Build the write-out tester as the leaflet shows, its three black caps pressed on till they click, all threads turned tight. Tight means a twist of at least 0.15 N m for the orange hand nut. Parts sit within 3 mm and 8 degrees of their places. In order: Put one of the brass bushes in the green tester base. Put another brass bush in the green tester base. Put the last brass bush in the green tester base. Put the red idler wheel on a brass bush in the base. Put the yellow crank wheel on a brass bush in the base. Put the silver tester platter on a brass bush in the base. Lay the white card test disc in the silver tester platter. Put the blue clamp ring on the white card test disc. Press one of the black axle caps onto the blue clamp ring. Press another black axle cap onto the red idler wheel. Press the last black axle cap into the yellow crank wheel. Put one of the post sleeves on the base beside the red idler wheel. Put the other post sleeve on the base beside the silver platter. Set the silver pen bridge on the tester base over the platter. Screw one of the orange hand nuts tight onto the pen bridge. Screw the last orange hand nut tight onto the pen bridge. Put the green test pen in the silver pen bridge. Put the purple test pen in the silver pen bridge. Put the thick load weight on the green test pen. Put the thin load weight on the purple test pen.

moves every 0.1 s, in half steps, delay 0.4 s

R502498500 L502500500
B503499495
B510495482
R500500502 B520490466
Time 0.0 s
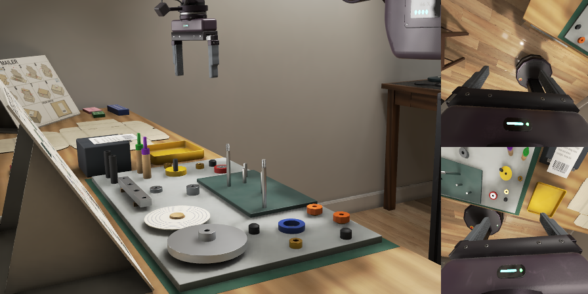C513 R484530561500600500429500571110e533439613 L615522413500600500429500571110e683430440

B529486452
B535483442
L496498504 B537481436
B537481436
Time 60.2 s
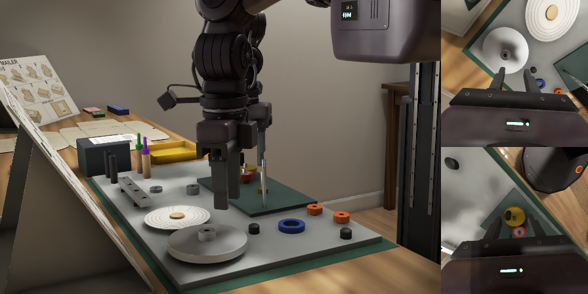C513 R510571519500600500596500471056e494454576 L500566435500600500535500594041e567464423

R472502552500590500500
R472502552500592500500
R472502550500592500500
R472502550500592500500
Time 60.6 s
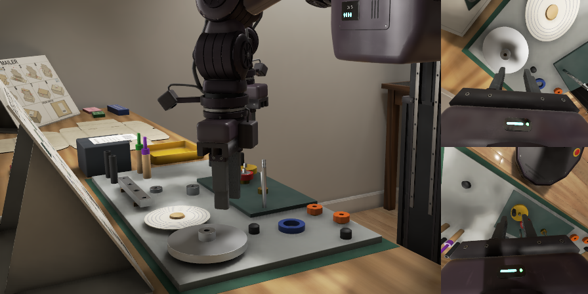C513 R507565524500600500582500443032e494453584 L500566434500600500535500594041e567464423

R472502552500592500500e508516553
R474500550500592500500e510526555
R474500550500592500500e514536561 L502496500
R472502552500592500500 L496490498
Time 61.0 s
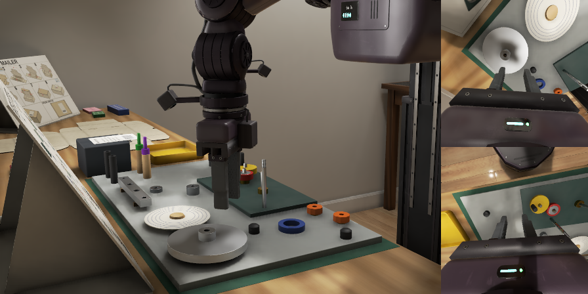C513 R501565535500600499525499403032e494457599 L500566435500600500535500594041e567464423

R472502550502592500500 L486486495
R472502548502588500500 L471508486
R475502544500582500500e518510535 L461534479
R482500533500562500500 L471542486
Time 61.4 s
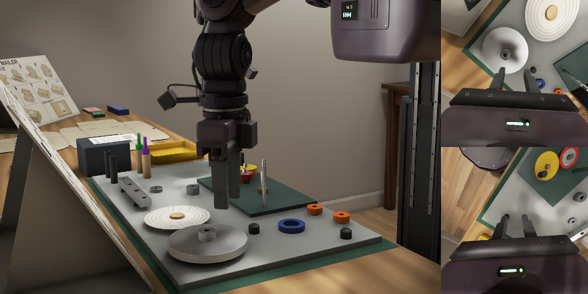C513 R495566547500600499455499410032e497463613 L500566435500600500535500594041e567464423

R490498521500540500500 L490534495
R497498510500518500500 L502518498
hold
hold
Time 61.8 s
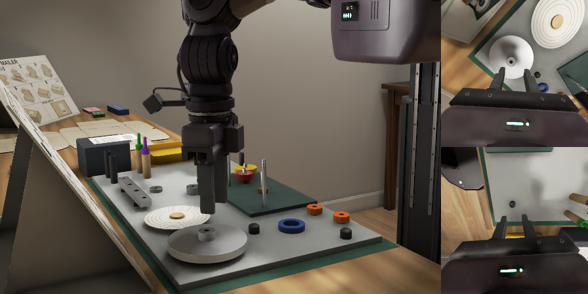C513 R488566558500600500407500464032e502467625 L493570431501600500535500594041e560468428

hold
hold
hold
hold
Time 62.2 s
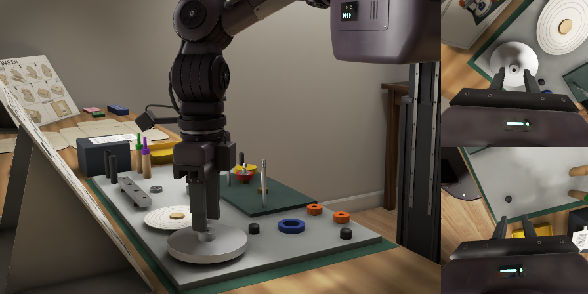C513 R487566560500600500403500476032e503468626 L492573431500600500535500594041e560470428

R504498498
hold
hold
hold
L502510498
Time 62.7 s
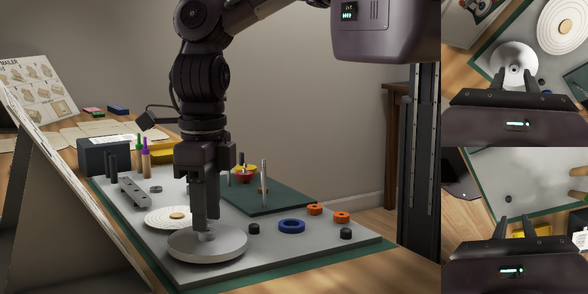C513 R487566560500600500403500476032e503467626 L492573431500600500535500594041e560470428

L502520498
L502522500
L502516500
L504510500
hold
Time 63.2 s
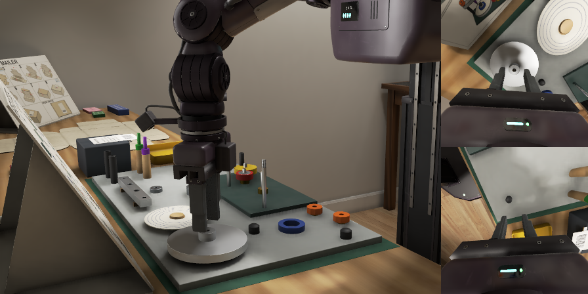C513 R487566560500600500403500476032e503467626 L492575431500600500535500594041e559471428

hold
L502498500500502500473
hold
hold
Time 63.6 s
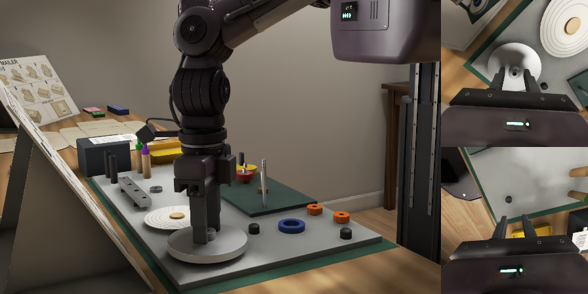C513 R487566560500600500403500476032e503467626 L492578431500600500535500594041e559473428

hold
hold
hold
hold
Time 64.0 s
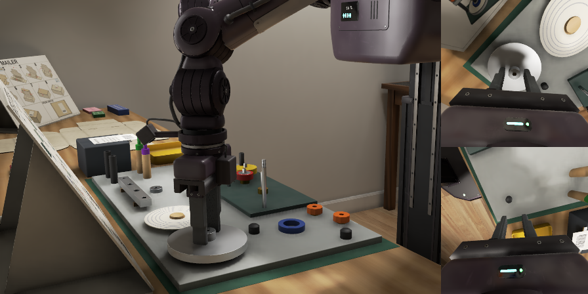C513 R487566560500600500403500476032e503467626 L492578431500600500536500593041e559473429

hold
L504476502
L506452506
L514438529
L526434554
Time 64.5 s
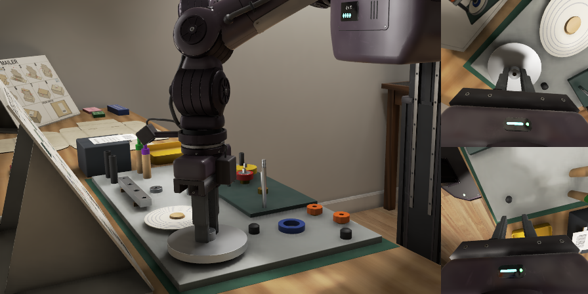C513 R487566560500600500403500476032e503467626 L492578431500600500536500593025e559473429

L531438570
L534444581
L536446583
L536450583
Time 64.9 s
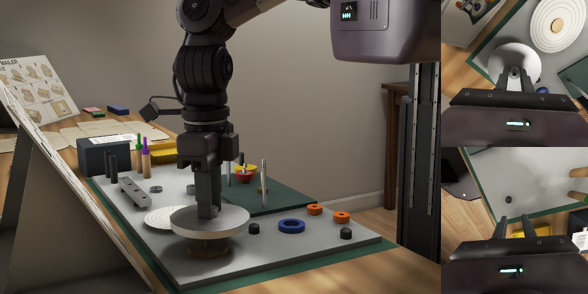C513 R487566560500600500403500476032e503467626 L495567437500600500536500593025e563466426

L538464587e495482508
L540480591e487488513
L541490595e481492519
L541494595e476480528
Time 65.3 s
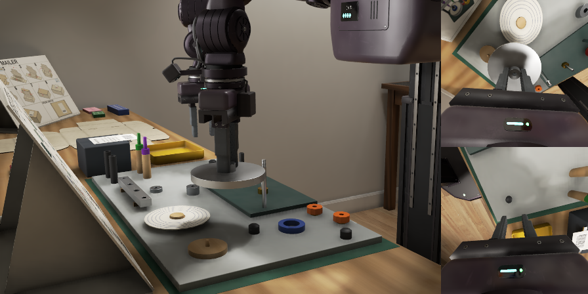C513 R487566560500600500403500476032e503467626 L502557453500600500536500593025e565462425

L540496591e474480530
L536504581e470498530
L528530560e470518522
L519554537e471532520
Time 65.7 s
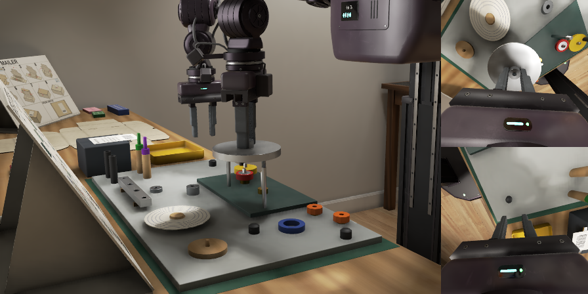C513 R487566560500600500403500476032e502467626 L510553473500600500536500593025e564459427

L511554517e479532511
L504538504e487522507
L504516500
hold
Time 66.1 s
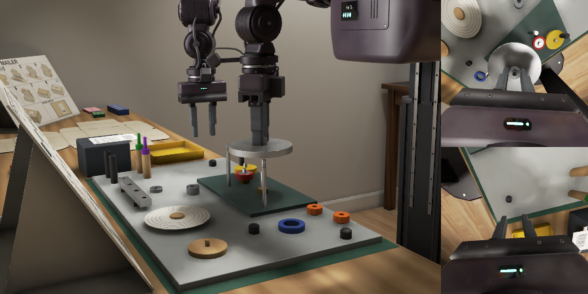C513 R487566560500600500403500476032e502467626 L517558489500600500536500593025e557458434

hold
hold
hold
hold
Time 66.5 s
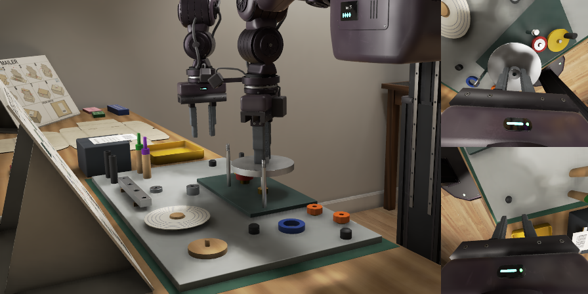C513 R487566560500600500403500476032e502467626 L518565491501600500536500593025e554463435

hold
L502496498
hold
hold
L502498498
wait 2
L504498498500498502500
L504500498
L502504500
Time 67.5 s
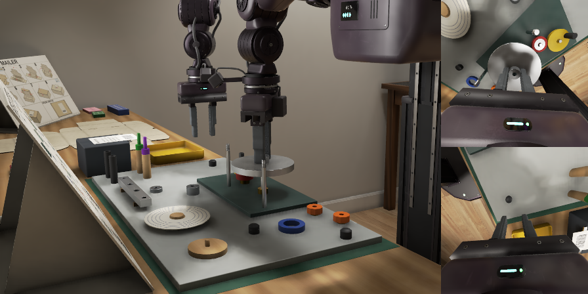C513 R487566560500600500403500476032e502467626 L518565490501600500536500593025e554463435

L502506500
L502508500
L502508498
L504508498
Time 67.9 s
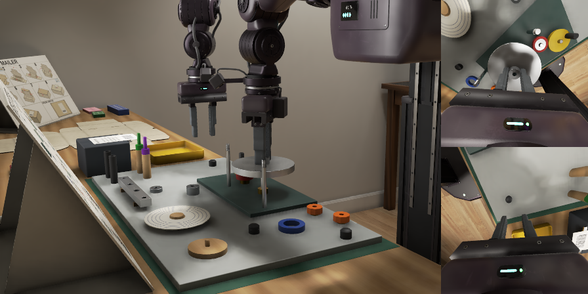C513 R487566560500600500403500476032e502467626 L518566490500600500535500594025e554463435

L504506498
L502508498
L504508498
L504508498
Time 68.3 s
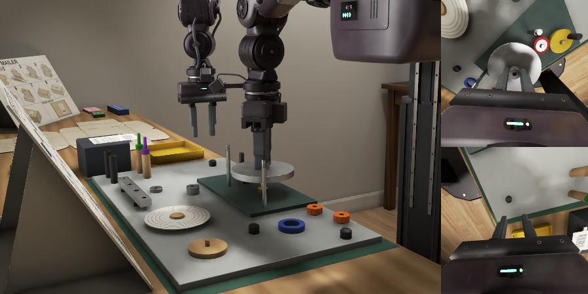C513 R487566560500600500403500476032e502467626 L518569490500600500535500594025e554465435

L504508498
L504508498
L504508498
L504508498
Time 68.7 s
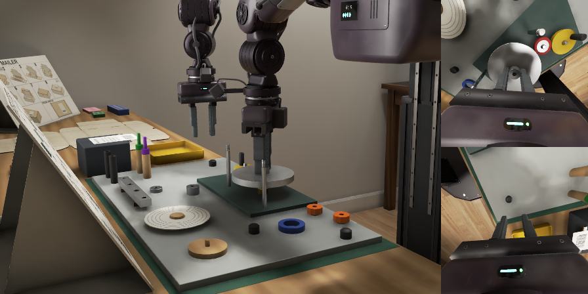C513 R487566560500600500403500476032e502467626 L518571490500600500535500594025e553466435

L504508498
L504510498500500500510
L504506498500500500508
hold
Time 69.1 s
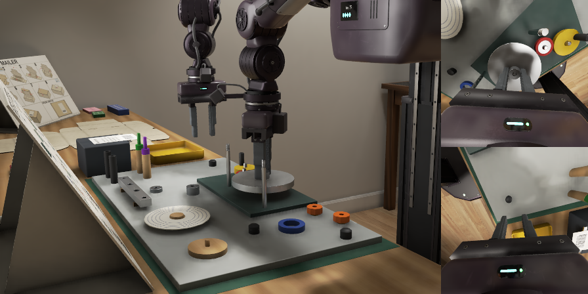C513 R487566560500600500403500476032e502467626 L518574490500600500535500594025e553468436

hold
hold
hold
hold
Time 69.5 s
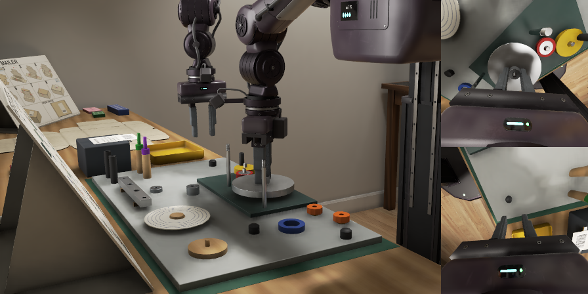C513 R487566560500600500403500476032e502467626 L518575490500600500535500594025e552469436

L500500500
hold
hold
L504478500
L500460498500500500540
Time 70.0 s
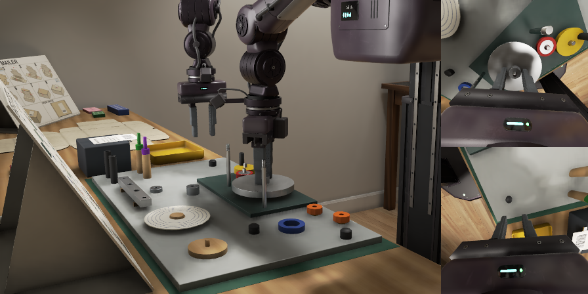C513 R487566560500600500403500476032e502467626 L518575490500600500535500594033e552469436

L491458487500500500540e508472497
L480468474500498500540
L459488455500494500540
L440506440500490500540
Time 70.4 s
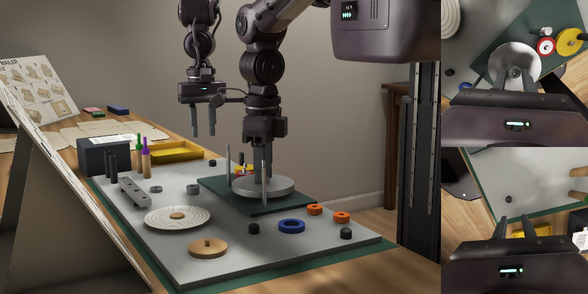C513 R487566560500600500403500476032e502467626 L518572490500600500535500594033e553467435

L435514433500490500540
L435512431500490500539e491508507
L435512433500490500500e487508513
L437514433500490502500e485516515
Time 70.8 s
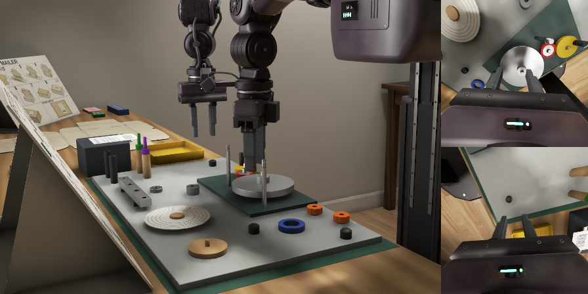C513 R487566560500600500403500476032e502467626 L510568483500600500532500595064e555465434

L446520442500492502500e480520521
L457524455500494502500
L476526474500496500500
L493526489
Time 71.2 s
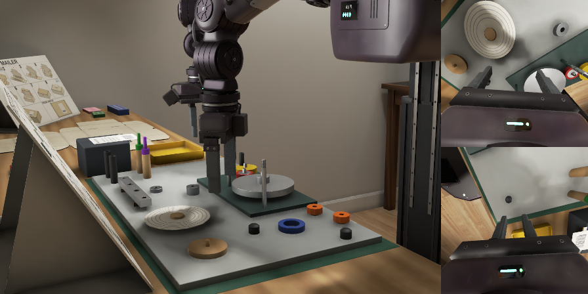C513 R487566560500600500403500476032e502467626 L497570470500600500525500597104e553466435

L502516498
hold
hold
hold
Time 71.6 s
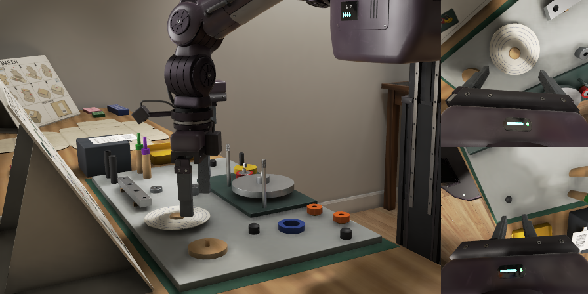C513 R487566560500600500403500476032e502467626 L486577460501600501520499598110e549472440

hold
hold
hold
hold
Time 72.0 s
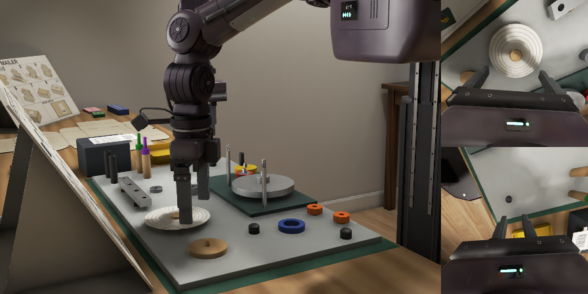C513 R487566560500600500403500476032e502467626 L486578460500600500520500598110e549472439

hold
L502512498
L502524500
L496520502
L488508501500498502500
L492502501
L500500500
hold
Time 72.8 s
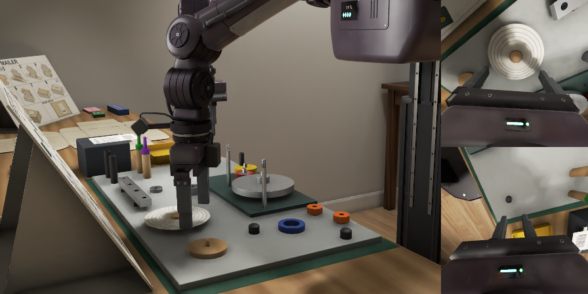C513 R487566560500600500403500476032e502467626 L486582460501600500520499598110e548475441

L504500500500500500495
hold
hold
hold
hold
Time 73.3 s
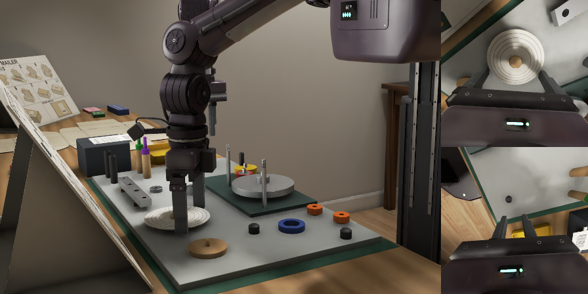C513 R487566560500600500403500476032e502467626 L484582460500600500520500598110e548476442

L502498498500500500495
hold
hold
L504498500
hold
